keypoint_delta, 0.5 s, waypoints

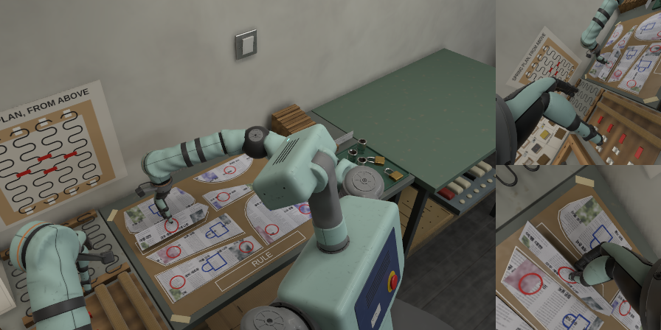R -268 951 854, 37 79 -50, -46 62 64, 0, tips 13 35 104, 17 46 105, 3 46 105. L -328 659 478, 0 100 0, 30 0 -95, 81, tips 13 10 103, 18 -89 104, 3 -90 105. Base. Camera 1800, -2 65 76, 100 3 0

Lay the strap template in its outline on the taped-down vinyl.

R499504500499502501499502501t501510496i500494498m500496498 L500500500 B500500500
